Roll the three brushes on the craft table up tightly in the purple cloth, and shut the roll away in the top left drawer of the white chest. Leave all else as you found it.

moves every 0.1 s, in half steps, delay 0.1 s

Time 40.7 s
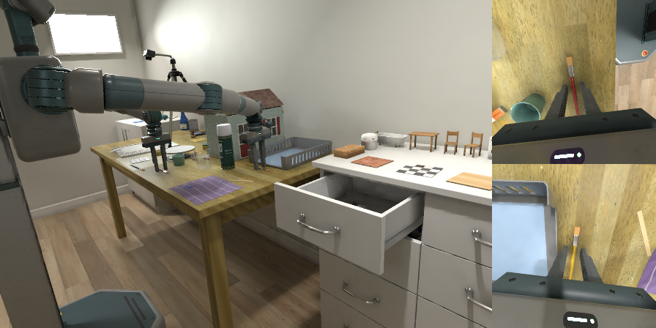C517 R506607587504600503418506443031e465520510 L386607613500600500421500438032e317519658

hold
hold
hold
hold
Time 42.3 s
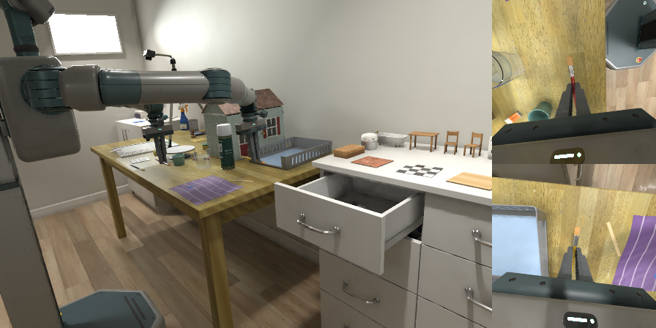C517 R500594569505600503419506442008e476509486 L396595597500600500421500438008e335515654

R447496367 L571498383
R447496367498500505500 L570500381
R448496369 L570500384
R448496369497500504500 L571500383
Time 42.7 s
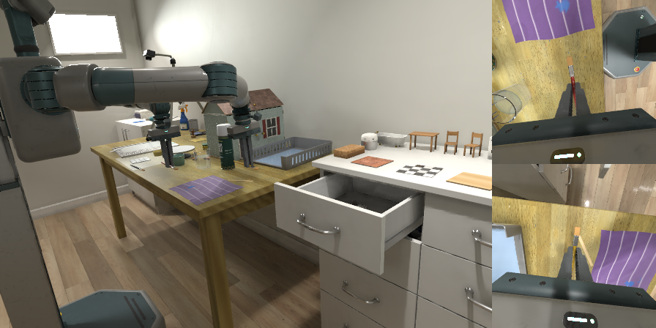C517 R493593551504600503419505442008e479508469 L407595581500600500421500439008e351517647

R448498369497500504500 L571500383499502498500
R448498369497498504500e492492382 L570500384e605508408
R448498369 L570500384
R449496371497498504500 L570500384
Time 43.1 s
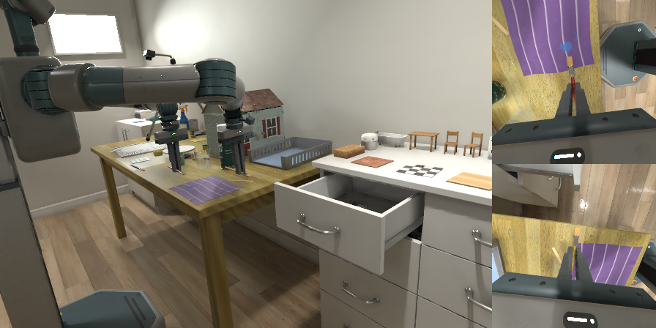C517 R484593527503600502419504441008e478506442 L421595559500600500420500440008e374519629

R449496371 L570500384
R449496371497500504500 L570498385
R449496371 L569498386501502497500
R449496371497500504500 L568498389
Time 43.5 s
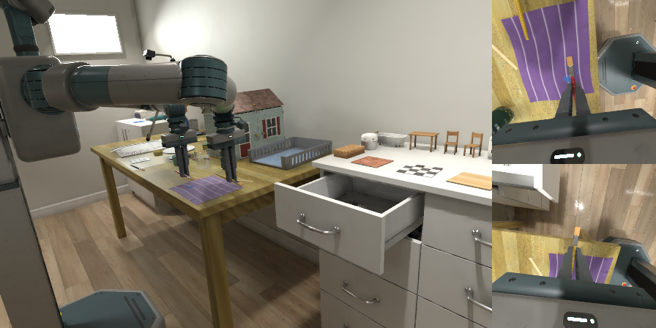C517 R477593505501600502419502441008e473506421 L433595540499600500420500440008e388521612

R448496372 L558498404
R449496375 L545498424
R457496394 L527498454499500498500
R465496417496500502500
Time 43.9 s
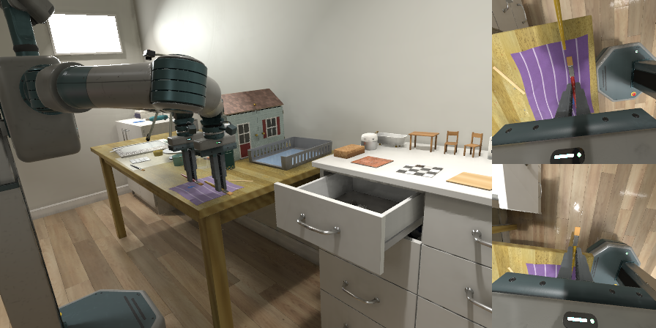C517 R470593487500600501419501441008e466506406 L441596527500600501420500440008e395521599

R477498449
R487498475
hold
hold
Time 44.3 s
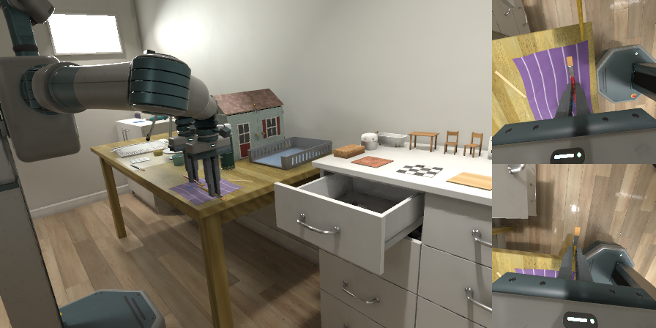C517 R467593478500600500419500441008e459506396 L442596526500600500420500440008e396522597

L497498499
hold
hold
hold
